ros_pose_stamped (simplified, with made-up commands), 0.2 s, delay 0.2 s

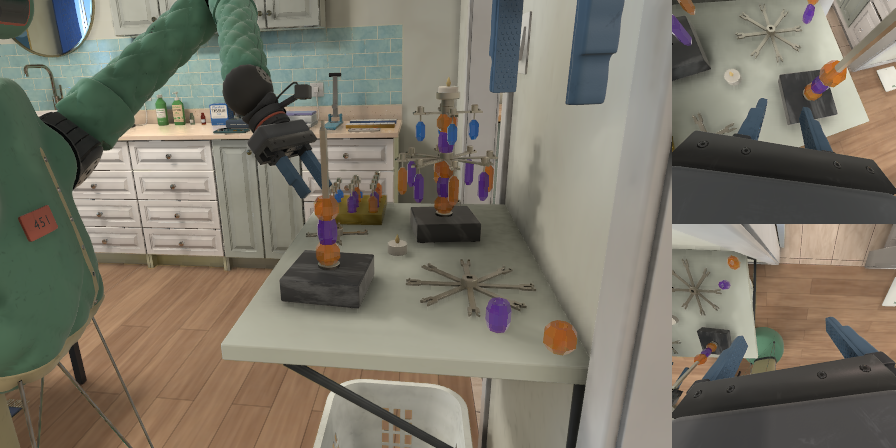R 732 -447 325, 0 0 -100, 0 -100 0, 110. L 582 4 143, 49 -46 -74, -68 -74 1, 47. Base. Camera 552 -799 345, 8 94 -32, 99 -9 -4
right_pose: {position: {x: 0.7317, y: -0.4467, z: 0.3251}, orientation: {x: -1.000, y: 0.000, z: 0.002, w: 0.001}}
right_gripper: {position: 0.1100}
left_pose: {position: {x: 0.5824, y: 0.0037, z: 0.1432}, orientation: {x: 0.870, y: -0.338, z: 0.333, w: 0.133}}
left_gripper: {position: 0.0465}
base: {forward: 0.0000, left: 0.0000, turn_left: 0.000}

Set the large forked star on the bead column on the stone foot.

right_pose: {position: {x: 0.7310, y: -0.4478, z: 0.3254}, orientation: {x: -1.000, y: 0.000, z: 0.000, w: 0.000}}
left_pose: {position: {x: 0.6717, y: -0.0080, z: 0.1047}, orientation: {x: 0.879, y: -0.339, z: 0.311, w: 0.122}}
left_gripper: {position: 0.0435}
base: {forward: -0.0001, left: 0.0001, turn_left: 0.001}
